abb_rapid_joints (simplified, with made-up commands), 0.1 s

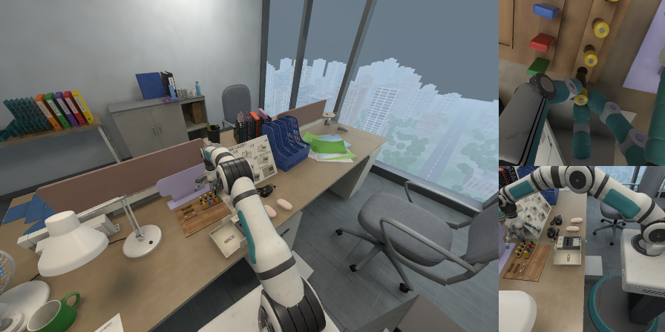R joints 5 56 58 0 66 29, 760 -61 836, 0 0 -100, 83 -55 0, 11, tips 0 -13 147, 103 -34 137, 8 10 147, -8 11 147, -103 -33 137. Torso joints 589. Base. Camera 18 141 1550, 68 -42 -60, -52 -85 0
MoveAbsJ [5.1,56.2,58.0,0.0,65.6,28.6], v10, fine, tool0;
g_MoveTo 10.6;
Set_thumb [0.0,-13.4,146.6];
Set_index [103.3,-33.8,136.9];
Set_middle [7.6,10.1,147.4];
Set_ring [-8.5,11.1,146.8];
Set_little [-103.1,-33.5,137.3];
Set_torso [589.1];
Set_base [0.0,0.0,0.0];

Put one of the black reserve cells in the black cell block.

MoveAbsJ [5.4,49.7,64.4,0.0,65.7,26.7], v300, fine, tool0;
g_MoveTo 0.0;
Set_thumb [0.0,-9.5,144.6];
Set_index [102.0,-33.5,137.9];
Set_middle [4.6,6.4,145.1];
Set_ring [-6.3,8.9,145.5];
Set_little [-102.2,-33.4,137.9];
Set_base [-0.1,-0.1,0.0];
